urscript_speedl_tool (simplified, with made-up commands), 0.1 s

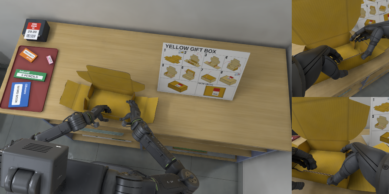R -105 1239 395, -65 71 28, 35 -4 94, 81, tips 15 -12 102, 18 88 104, 8 91 104, -13 92 101, -24 85 87. L -191 1247 368, 49 87 -10, -21 0 -98, 34, tips 13 -16 104, 17 -63 105, 4 -62 105, -10 -62 102, -24 -64 92. Base. Camera 1303, 0 93 35, 100 0 0

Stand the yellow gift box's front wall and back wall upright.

right: speedl(in_tool([0.000, 0.000, 0.000, 0.00, 0.00, 0.00]), a=5)
right: rq_move(25)
right: set_thumb([0.000, 0.000, 0.000])
right: set_index([0.000, 0.000, 0.000])
right: set_middle([0.000, 0.000, 0.000])
right: set_ring([0.000, 0.000, 0.000])
right: set_little([0.000, 0.000, 0.000])
left: speedl(in_tool([0.010, -0.012, -0.145, -0.03, -0.11, 0.28]), a=5)
left: rq_move(105)
left: set_thumb([0.000, 0.000, 0.000])
left: set_index([0.000, 0.000, 0.000])
left: set_middle([0.000, 0.000, 0.000])
left: set_ring([-0.005, -0.020, -0.002])
left: set_little([0.009, -0.015, -0.007])
set_base([0.000, 0.000, 0.00])
